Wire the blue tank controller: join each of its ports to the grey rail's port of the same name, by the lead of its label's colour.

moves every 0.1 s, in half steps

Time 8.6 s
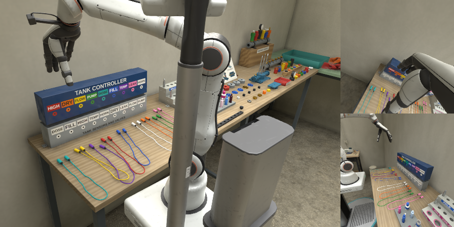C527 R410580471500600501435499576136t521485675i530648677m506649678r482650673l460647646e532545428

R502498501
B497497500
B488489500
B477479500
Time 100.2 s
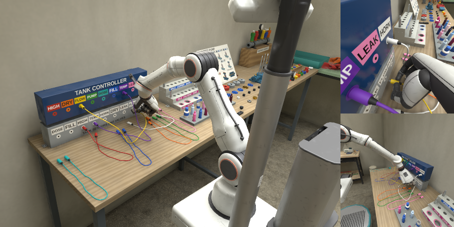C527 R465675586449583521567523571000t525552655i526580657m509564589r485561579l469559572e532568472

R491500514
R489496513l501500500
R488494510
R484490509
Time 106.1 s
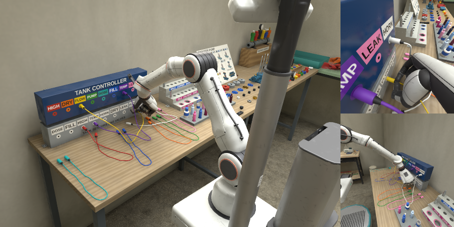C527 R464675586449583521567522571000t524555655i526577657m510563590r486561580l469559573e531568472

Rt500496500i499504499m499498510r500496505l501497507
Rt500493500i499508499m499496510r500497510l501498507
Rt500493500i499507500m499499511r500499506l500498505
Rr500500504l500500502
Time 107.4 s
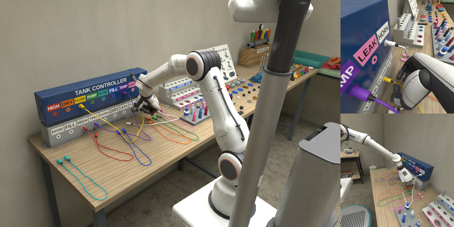C527 R467671583449583521567522571006t524547654i525587657m509562605r486557594l469555585e534564469

R553466451
R561468442501502498500
R558470430502506494500
R554470418503508493500
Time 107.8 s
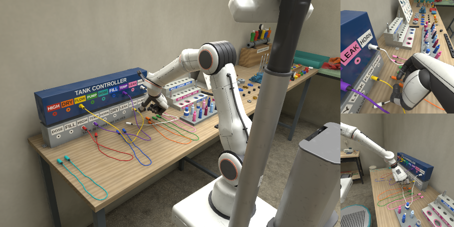C527 R479664571451584524568521570006t524547654i525587657m509562605r486557594l469555585e543554457

R547470411505508493500
R540472406505510493500
R520478401503510493500
R499484401503508493500
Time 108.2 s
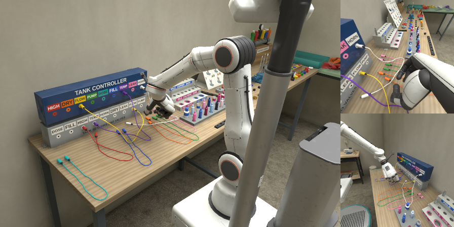C527 R487658551456584531574515566006t524547654i525587657m509562605r486557594l469555585e552548441

R466496410504508491500
R440506422504510491500
R421520438503508493500
R413532452503508493500
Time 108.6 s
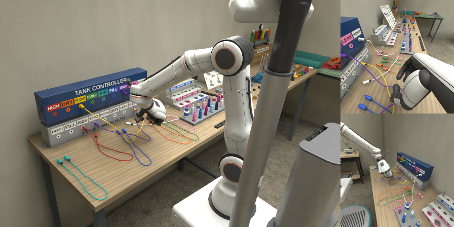C527 R477659534464585537579507561006t524547654i525587657m509562605r486557594l469555585e547548438

R421548483504508495500
R434560511504508495500
R451560527504508495500
R465552530504506495500
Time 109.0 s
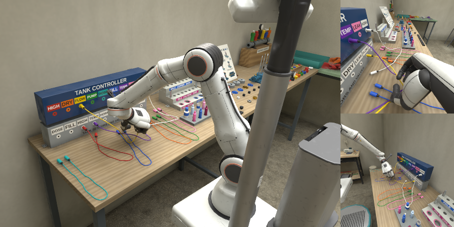C527 R462671535471586542584501555006t524547654i525587657m509562605r486557594l469555585e528557446

R477542526
R484530520
R492514510
hold
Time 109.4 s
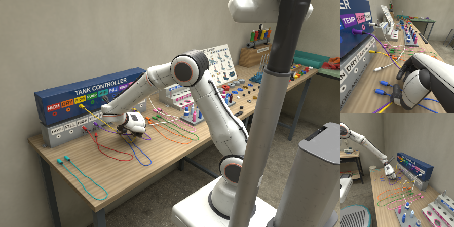C527 R458678539473586543584500554006t524547654i525587657m509562605r486557594l469555585e521562450

hold
hold
R495506513500502500500t500499500i500501499
R487516523500504500500
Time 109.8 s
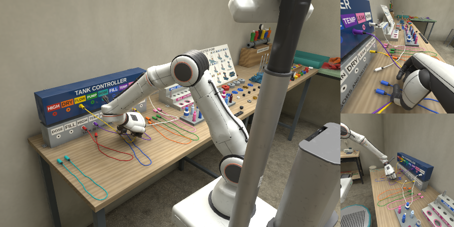C527 R457678540472586544585500553006t524547654i525587657m509562605r486557594l469555585e520563451

R485524524500504500500
R487522518
R494520511502502501500
R498516506t501500500
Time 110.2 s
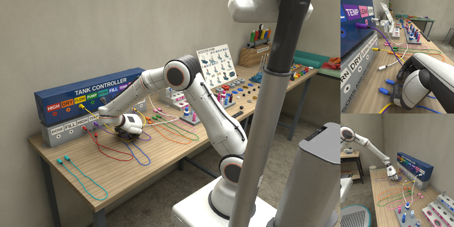C527 R454683545474586544586500551007t524546654i525588656m509562606r486557594l469555585e515568454

R499510504
R497504507
R495504513
R491504518
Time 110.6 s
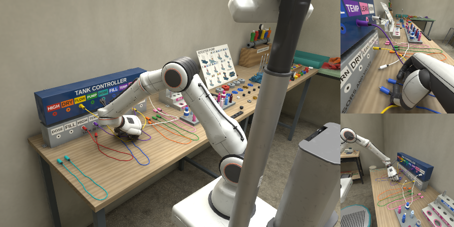C527 R453685547474586545586500551007t524546654i525588656m509562606r486557594l469555585e514570456

R495504513
Rt500499501
R502502501500500500500
hold
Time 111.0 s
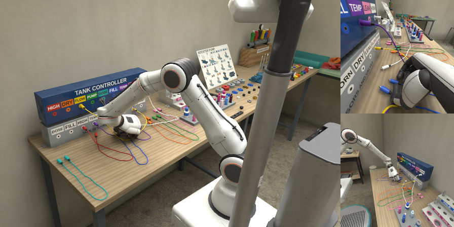C527 R452685548473586544586500551007t525547654i525588656m509562606r486557594l469555585e513571456

hold
Rt500501501i500498501
Rt499504501i500496501
hold
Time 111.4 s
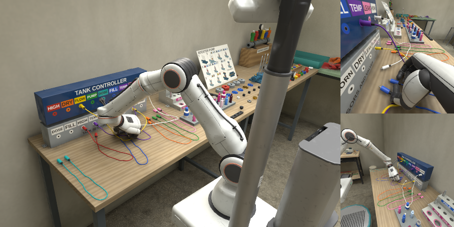C527 R452685548473586544586500552005t525548655i525586657m509562606r486557594l469555585e513571456

Rt500504500i501495500
Rt500503500i501495500
Rt500503500i501495500
Rt500501499i500498499
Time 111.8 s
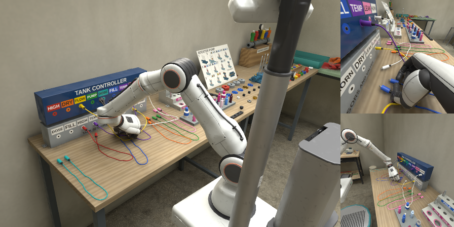C527 R452685548473586544586500551000t525550655i526581657m509562606r486557594l469555585e513571456

Rt500507497i501493496m500500497r500500497l501500497
Rt501512494i502488493m500499495r500500496l501501496
Rt501513494i502487493r500500496
Rm500500495r500500496l501501496
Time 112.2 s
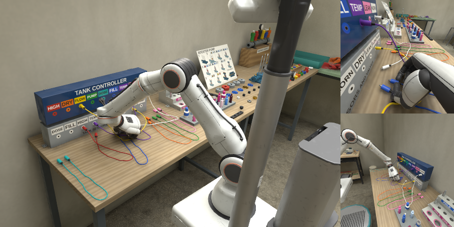C527 R452686548473586544586500551000t525551654i526579656m509561601r486557590l470556581e513571457

Rm500500495r500500496
Rm500500496r500500496l501501497
Rm500500496r500501496l500501497
Rt501513495m500500496r500501496l500501497
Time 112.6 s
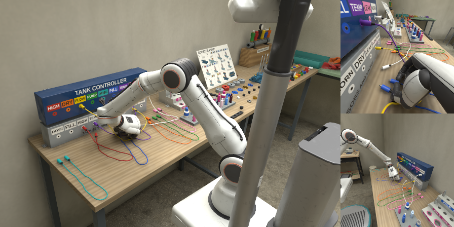C527 R452686548473586544586500551000t525552654i526579656m509562596r486557585l470558577e513571457

Rm500500496r500501496l500501497
R504500500m500501496r499501496l500501497
R505494498
R506486496i502488494m500502498r499502498l500501498
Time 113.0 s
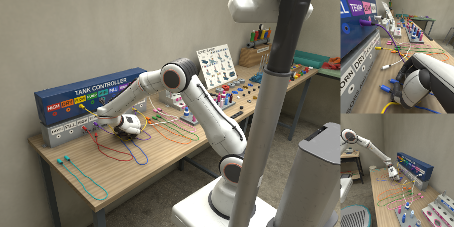C527 R452685548474586544586500551000t525552654i526579656m509563590r486558581l469559573e513571456

R507474494500498500500t501511495i502489495m500502498
R507466492500496500500t500507497i501492497r500502499
R508460490500492500500t500506498i501494497r500502499
R509456486500490500500t501507497i502492496
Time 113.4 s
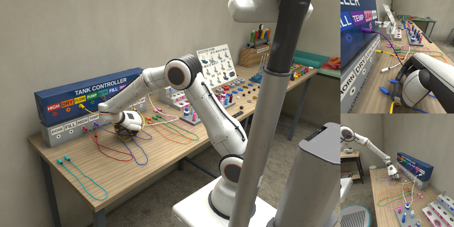C527 R453679546472586543584500554000t524552654i526580657m509565588r486561579l469560572e517566454

R512448481500490500500
R513444477500490500500t501508497
R512436481500490500500t501510496i501490495
R508428490500490500500t501511495i501489494
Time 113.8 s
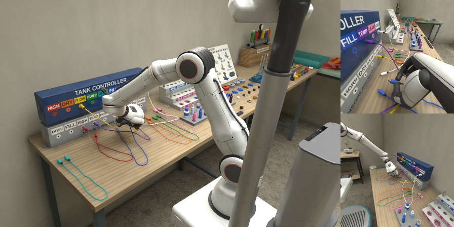C527 R455667542469586541579500561000t524552654i526580657m509565588r486561579l469560572e526559448

R504420506500490500500t502512494i502487493
R500418522498490499500t501511495i502489494
R493418536498490499500t501507497i501493496
R487426546500490500500t501506498i501494497
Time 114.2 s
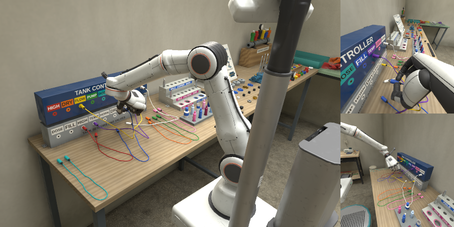C527 R454649546466586538574500567000t524552654i526579657m509564588r486561579l469560572e534554446

R480452554501490503500
R474480557501490503500t501507497i501493496
R470500551502492501500t501509496i502491496
R472504541502494501500t501510496i502490495
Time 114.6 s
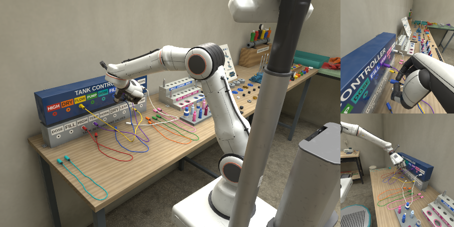C527 R448643558463586535569500572000t524552655i526579657m509564588r486561579l469560572e531557450

R477506528t501511495i502489494
R482504519t502513494i502488493
R490502509t502514493i503487492
Rt502510495i502490495
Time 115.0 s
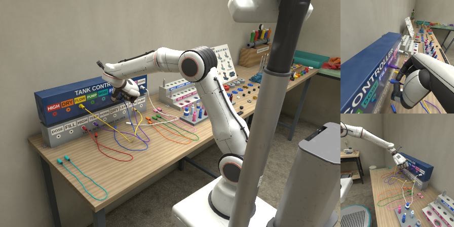C527 R444644562463586535568500573000t524552655i526579657m509564588r486561579l469560572e527560454

R503498499t501506497i501494497
hold
R502500501t501508496i501493496m500499501
R497500507500502500500t502512495i502489495l500500501
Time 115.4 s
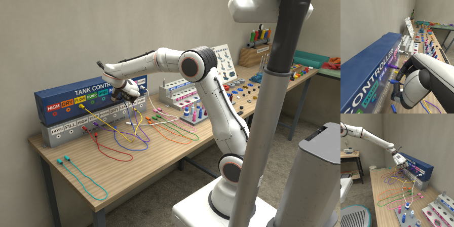C527 R444645562462586535568500573000t524552655i526579657m509564589r486561579l469560572e527560454

R492498516500504500500i502489494
R487498517
R489498513l501500500
R488494508
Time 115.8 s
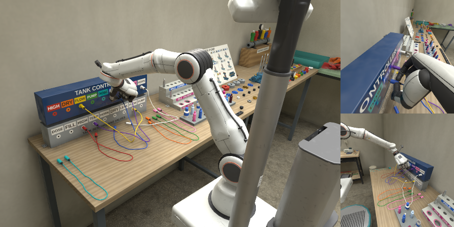C527 R441645566463586536570500572000t524552655i526579657m509563589r486561579l468560572e524563456

R486490508
R484494509t502513494i502488494
R483496511t503515493i503485492
R486498508t504517491i504483490
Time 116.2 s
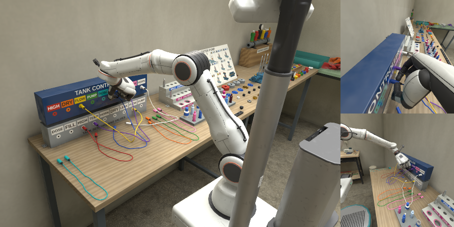C527 R439644567463586536570500571000t522553654i526580657m509564589r486561579l469560572e522565458

Rt505520490i504480488
R492496503t506522489i503478486
Rt507524487i501475483
hold
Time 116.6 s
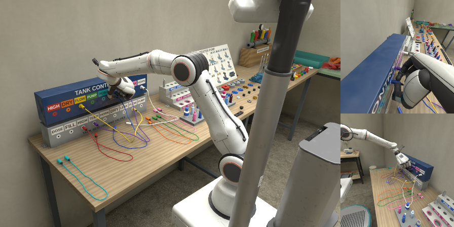C527 R438644568463586536570500571000t522553654i526580658m509564589r486561579l469560572e521566458

Rt507522488i505477485m500501499
R501498498t506518490i504481488r500500499l500500499
R501498496t506514493i503485491m500501498r500501498
R505498493t505509496i502489494
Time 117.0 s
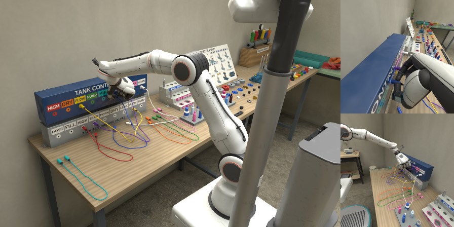C527 R438644568463586536570500572000t523553654i526580658m509565588r486562578l468560571e522565458

R508498490t504506497i501492495
R514498486t503505498i501493497m500500501r499500500
R518498481t502504498i501495497r499500501
R515498484t500504498i501496498m500499502r500499502l501499501
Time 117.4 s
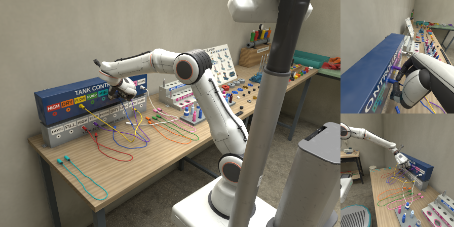C527 R440644565463586536570500572000t526552655i526580657m509565588r485562579l468560571e524563456

Rt499503498m500499503r500499503l501499502
Rm500499504r500498503l502499503
Rt499502499i500497498m500499504r500499504l501499503
Ri500498499r500499502
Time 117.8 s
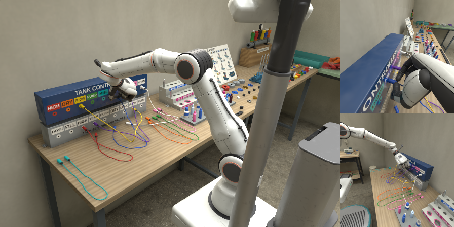C527 R441644565463586536570500572000t525552655i526580657m509563593r486560583l469558575e524563456

Rt500501500i500499500m500500499r500500499l500500499
Rt500499500i500501500m500501498r500501498l500501498
Rt500498500m500501498r500501498
Rt501497500i500502500
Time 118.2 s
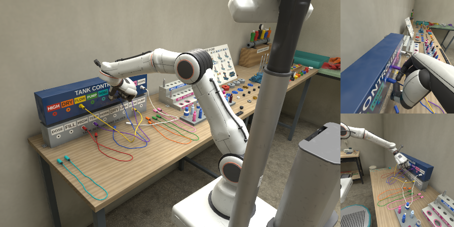C527 R441644565463586536570500572000t525551655i526581657m509564591r486561581l469559573e524563456

Rt501497500i500503500
Rt500496500i499505500
Rt499498500i499505500m500499503r500499503l500499502
Ri500502500m500499507r500500505l501497504
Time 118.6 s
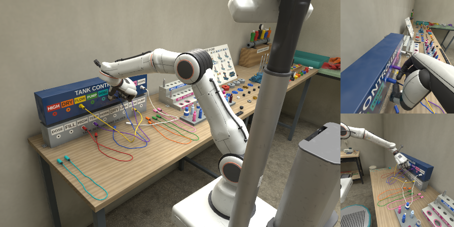C527 R441644565463586536570500572006t525547655i525586657m509563593r486560583l468558575e524563456

Rt499500500m500500508r500500506l501499503
Rm500500508r500500505l502497505
Rm500500503
R504496500i500500499m500500503r500500503l501498504
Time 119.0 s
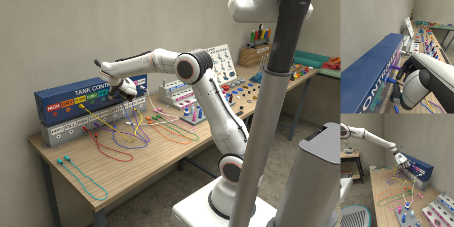C527 R441644565463586536570500572006t525547655i526586657m509563601r486560589l470554580e524563456

R509486493m500500503r500500503
R517478483r500499502l500500502
R527474469m499500502r500499502l500501502
R533478457m499499502
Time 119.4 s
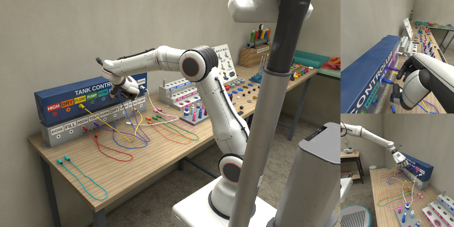C527 R445640560463585536570500572006t525547655i526586656m509563604r486559592l470555583e528559453

R537484441r500499501l500501502
R536492426r500499501
R519502415r500499501
R497512407r500499501
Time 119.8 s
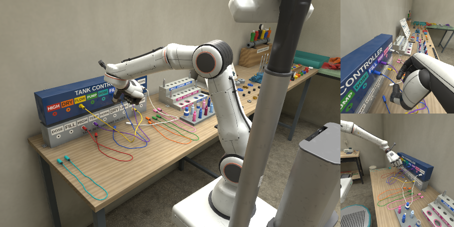C527 R450639544462585537570500572005t525547655i526586656m508562605r486558593l469555585e536553444

R473522408
R458528412
R453530416498498499500
R453528416
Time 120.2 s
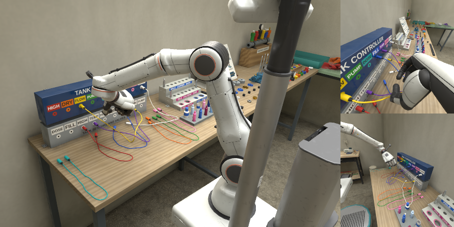C527 R441645525463585537569499572005t525547655i526586656m508562605r486557594l469555585e533553439

R453528416
R453528416
R455528417498498499500
R455528417
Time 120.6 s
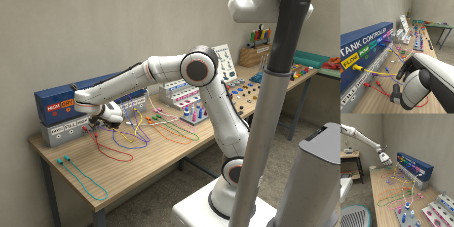C527 R430651506463586536569499572005t525547655i526586656m508562605r486557594l469555585e526556435

R452528418
R452530418
R452536422499498502500
R453544431499496502500
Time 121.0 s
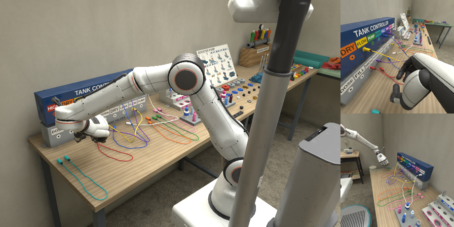C527 R419659489463585536569499573005t525547655i526586656m508562605r486557594l469555585e517561430

R455556443
R459562457
R464560471
R469552480
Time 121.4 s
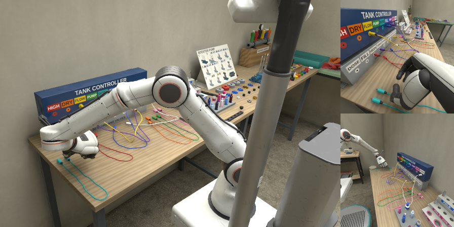C527 R410672480462585536568499573005t525547655i526586656m508562605r486557594l469555585e506569426

R477540487
R485530490
R493516495
hold
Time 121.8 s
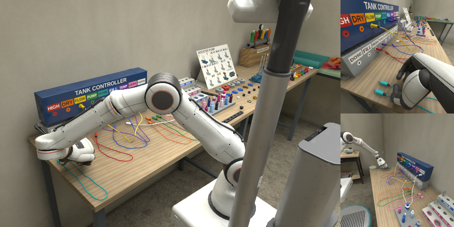C527 R407678478462585536568500573005t525547655i526586656m508562605r486557594l469555585e501574426

hold
hold
R490506509t499499500i499501500
R480514518
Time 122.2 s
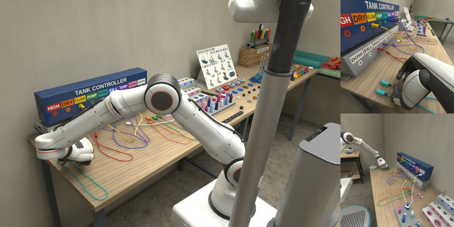C527 R405679480462585535568500573006t524547655i525587656m508562605r486557594l469555585e500575426

R480522520t500499500
R484522515500498500500
R490520509
R497516503
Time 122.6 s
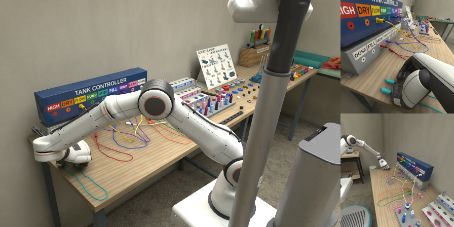C527 R402684483462586535567500574007t524546655i525587656m508562606r486557594l469555585e496580428

R499508504
R496502505
R491504512t500499500
R486506514
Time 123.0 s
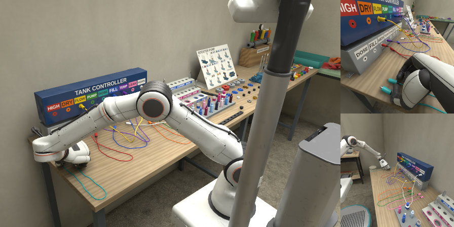C527 R400685484462586535567500574006t525547654i525587656m508562606r486557594l469555585e495582428

R491504512
hold
Ri500501501
Rt500499502
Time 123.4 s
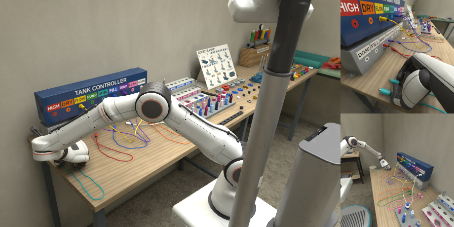C527 R399685485462586535567500574006t525546654i525587656m508562606r486557594l469555585e494583429

Rt499498502
Rt500502501i500498501
R504504500t499504500i500495500
R505504498
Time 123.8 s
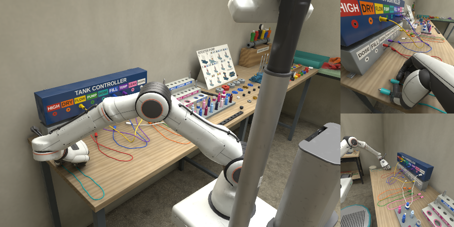C527 R399685485461586535567500574003t525549655i526584657m508561605r486557594l469555585e494583429

Rt499504500i500495500
Ri500495500
Rt499503500i500495500
Rt500502499i501497499m500501500
